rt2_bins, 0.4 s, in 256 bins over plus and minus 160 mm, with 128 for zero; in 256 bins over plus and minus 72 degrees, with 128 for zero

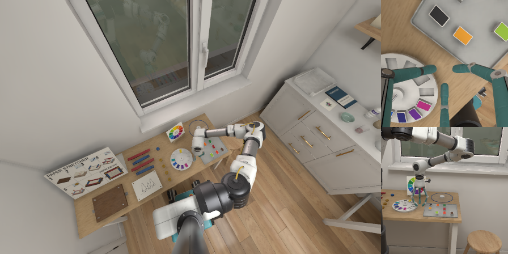R 349 -186 803, 0 0 -100, -96 -29 0, 34, tips 0 -23 199, 20 12 199, -20 12 199. Base. Camera 37 -29 1995, 44 -15 -89, -33 -94 0

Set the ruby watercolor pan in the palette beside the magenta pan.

0 144 69 129 129 128 126 205 128 128 128 128 128 128 128 128 128 128 128 128
